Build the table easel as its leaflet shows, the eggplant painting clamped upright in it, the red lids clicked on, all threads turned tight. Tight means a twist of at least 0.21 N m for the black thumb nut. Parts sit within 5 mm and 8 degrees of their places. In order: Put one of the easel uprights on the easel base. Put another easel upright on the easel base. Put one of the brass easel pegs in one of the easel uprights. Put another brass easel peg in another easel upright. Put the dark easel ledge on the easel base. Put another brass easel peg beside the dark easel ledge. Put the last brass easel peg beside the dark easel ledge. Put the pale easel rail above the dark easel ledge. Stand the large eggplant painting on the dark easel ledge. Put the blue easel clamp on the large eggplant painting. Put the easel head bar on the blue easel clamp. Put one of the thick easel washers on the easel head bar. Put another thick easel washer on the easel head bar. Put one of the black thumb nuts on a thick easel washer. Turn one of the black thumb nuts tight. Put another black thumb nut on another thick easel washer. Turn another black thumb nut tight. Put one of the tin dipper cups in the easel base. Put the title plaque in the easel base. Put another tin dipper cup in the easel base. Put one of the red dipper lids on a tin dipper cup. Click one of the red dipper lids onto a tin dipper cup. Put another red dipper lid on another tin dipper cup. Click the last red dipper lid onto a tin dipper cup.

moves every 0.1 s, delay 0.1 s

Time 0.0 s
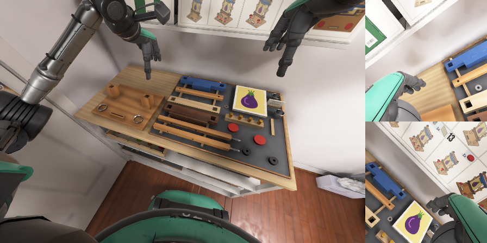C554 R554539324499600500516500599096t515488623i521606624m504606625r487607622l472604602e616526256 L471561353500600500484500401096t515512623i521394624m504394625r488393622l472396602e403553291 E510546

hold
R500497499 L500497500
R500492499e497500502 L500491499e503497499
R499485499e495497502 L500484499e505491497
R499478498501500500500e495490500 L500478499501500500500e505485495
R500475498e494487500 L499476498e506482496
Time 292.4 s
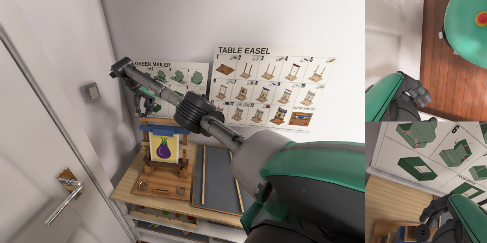C532 R452572383494597475542525587032t514523625i524570626m506569626r490541561l478540556e513542327 L428742172527571435551432446025t515473624i521433626m504434625r488432622l473430609e450611180 E464531

R500500500500455509500r500500502l501498503
R499500500500450510500
R499500500501449510500r500500502l500500502e534512507
R500500500501449510500r500500502
R500500500501449510500
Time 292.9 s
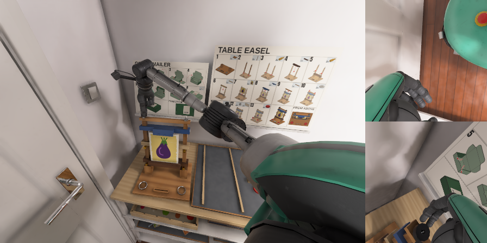C532 R452572383501597475454523586031t515524625i524570626m506569626r491541564l479539559e531550332 L428742172527571435551432446025t515473624i521433626m504434625r488432622l473430609e449611180 E464531

R499500500501449510500r500500502
R499500501500449510500l500500501
R499499500500454510500
R499499500501461509500
R500500500501465507500
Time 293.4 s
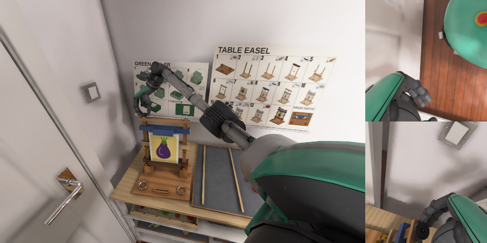C532 R452572383504598479402508519031t515524625i524570626m506569626r491541566l479539560e526548331 L428742172527571435551432446025t515473624i521433626m504434625r488432622l473430609e449611180 E464531

R500500500501474505500
hold
R501500500500497500500
R501499500
hold
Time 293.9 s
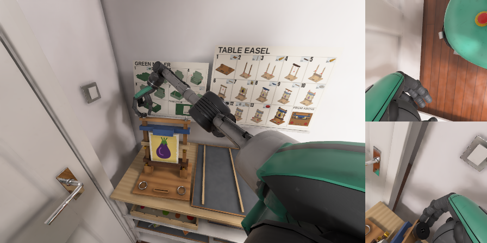C532 R452572383504598481400503495031t515524624i524570626m506569626r491541566l479539560e519542330 L428742172527571435551432446025t515473624i521433626m504434625r488432622l473430609e449611180 E464531

Rt500501500i500498500m500499500
Rt500506500i500493500m500494500
hold
Rt500505500i500498500m500494500
Rt500503499i500496499m500499499
Rt501511497i499493498m500496498r500500498l500501498
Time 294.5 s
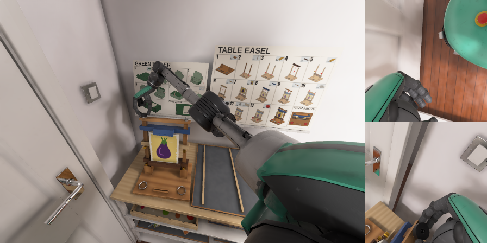C532 R452572383504598481400503495024t515526625i524566626m506565626r491541566l479539560e519542330 L428742172527571435551432446025t515473624i521433626m504434625r488432622l473430609e449611180 E464531

Rt502517495i499489497m500493496r499500497l501500497
R500500500500510498500t502515496i499491497m500493497l501501497
R500500500500525495500t502515496i498490497r500500497l501501497
R500500500500535494500r500500497
R500500500500542492500t502516496l500500498e525514504
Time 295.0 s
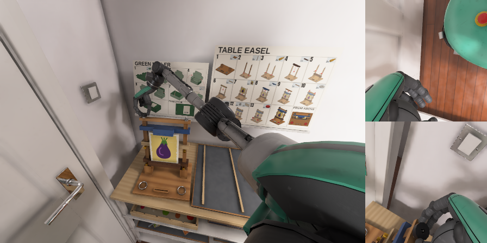C532 R452572383504598479404509526022t514528624i524565626m507564625r490541562l479540556e528549331 L428742172527571435551432446025t515473624i521433626m504434625r488432622l473430609e449611180 E464531

R499500500499547491500t503518494i498490497m499493497r500500497l500500498
R499500500499550491500t503520494i498489497m499492497l500500498
R499500500499551491500t503521494i498488497m499491497r500501497l500501498
R499500500499552490500r500501497l500501498
R499500500498552490500m500492497l500501498
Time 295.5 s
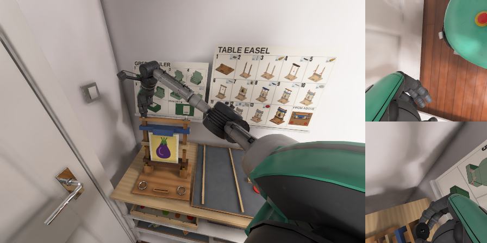C532 R452572383500597475465524591021t514528624i523564626m506563625r490541558l478541552e529549332 L428742172527571435551433446025t515473624i521433626m504434625r488432622l473430609e449611180 E464531

R500499500498551490500
R500499500499551490500t504522493r500501499l500501499e461480490
R499499500499544491500
R499499500499535493500
R499499500499531494500
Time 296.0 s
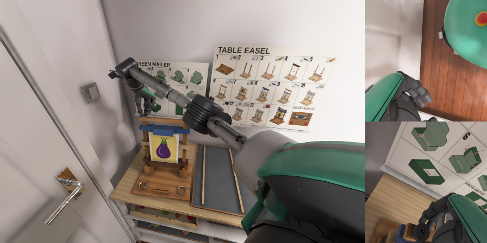C532 R452572383493597475548525584021t513527624i523564626m506563625r490542556l478542551e511541326 L428742172527571435551432446025t515473624i521433626m504434625r488432622l473430609e449611180 E464531

R500499500499525495500
R500499500499513497500
hold
hold
Rt505519495i499491497m500493498r499501500
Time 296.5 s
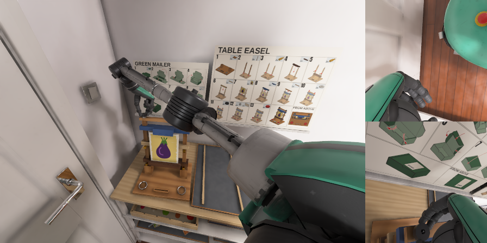C532 R452572383492597476567523571021t513527624i523564626m506563625r490542556l478542551e502535321 L428742172527571435551432446025t515473624i521433626m504434625r488432622l473430609e449611180 E464531

R500499500t502508498i500496499m500497499r500501500
Rt500499500i500501500m500501500r500499500
Rr500499500
Rt500499500i499502500m500502500
Rt500499500i500503500m500502500
Rt500497500i500504500m500504500
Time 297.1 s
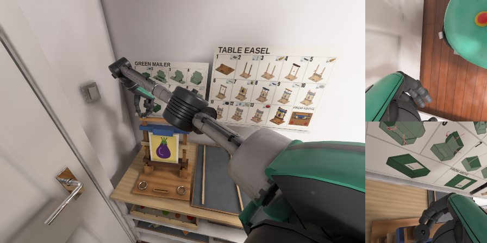C532 R452572383492597476567523571027t513524625i523567626m506565625r490542556l478542551e502535321 L428742172527571435551432446025t515473624i521433626m504434625r488432622l473430609e450611180 E464531

Rt501497500
Ri500502500
Rt501501500i500502500m500501500r500498502l500499501
Rt501502500i500501500m500501500r500499506l501498505
R500500500500491502500r500499506l500498504
R499500500501479504500t501501500i500499500l501498506
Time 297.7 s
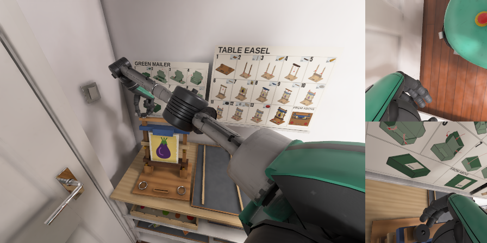C532 R451572383492597475565524572032t514523625i523570626m506569625r490540560l478540554e504537322 L428742172527571435551432446025t515473624i521433626m504434625r488432622l473430609e450611180 E464531

R501500500501472505500r500500502
R501500501500467506500r500500502l501500504
R500501501500459508500r500500502l500500502e539516514
R499500500501453509500r500500502
R500500499501450510500r500500502
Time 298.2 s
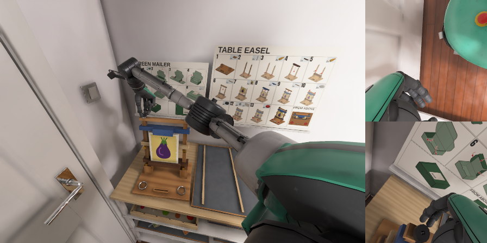C532 R452572383497596474507526596031t515523625i523570626m506569625r490540564l479539559e523547331 L428742172527571435551432446025t515473624i521433626m504434625r488432622l473430609e450611180 E464531

R500500500501449510500
R500500501501449510500
R499500500500449510500
R499500500500449510500
R499500500500451510500
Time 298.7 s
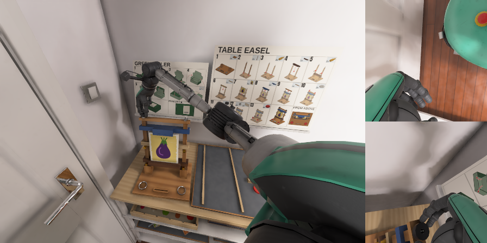C532 R452572383504597477422518560031t515524625i523570626m506569625r490540566l478539560e531551332 L428742172527571435551432446025t515473624i521433626m504434625r488432622l473430609e449611180 E464531

R500500500501457509500
R500500500501462508500
R500499500501471506500
R500499499501486503500
hold
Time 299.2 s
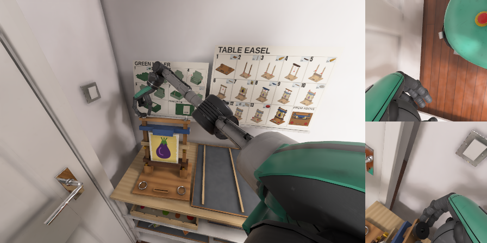C532 R452572383504598481400503497031t515524625i523570626m506569625r490540566l478539560e521543330 L428742172527571435551432446025t515473624i521433626m504434625r488432622l473430609e450611180 E464531

hold
hold
hold
Rt500504500i500495500m500497500
Rt500506500i500493500m500495500
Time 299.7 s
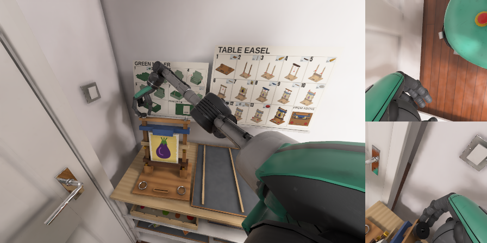C532 R452572383504598482400503497030t515524625i524569626m506569625r490540566l478539560e521543330 L428742172527571435551432446025t515473624i521433626m504434625r488432622l473430609e450611180 E464531

R500500500t500506500i500492499m500495500
Rt500501500i500498499m500495500
Rm500495500
Rt501508498i499494499m500498499
Rt501516496i499490498m500496498r500500497l500501498
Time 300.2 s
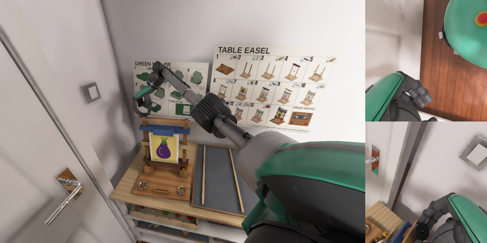C532 R452572383504598482400503497024t515526625i524565626m506564626r490540566l478539560e521543330 L428742172527571435551432446025t515473624i521433626m504434625r488432622l473430609e450611180 E464531

Rt502518495i499490497m500495497l501500497
R500500500499502499500r500500497l501501497
R499500500499517496500i498490497r500500497l501501497
R499500501499533494500r500500497e529520506
R500500501499543492500r500500497l500500498
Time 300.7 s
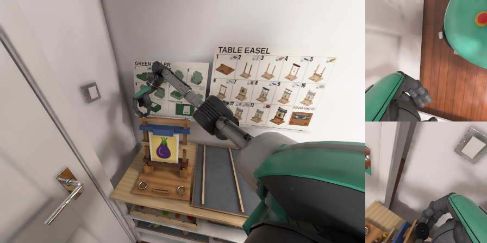C532 R452572383504598479403509521022t514528625i524565626m506563625r490540561l479540555e527548331 L428742172527571435551432446025t515473624i521433626m504434625r488432622l473430609e449611180 E464531

R500500500499548491500t503518495i498489497m500494498r500500497l500500498
R500500500499551491500t503520494i498488497m500493497l500500498
R499500500499551491500t503522493i498487496m499492496r500501497l500501498
R499500500499551491500m499492497l500501498
R499499500498552490500t504522493
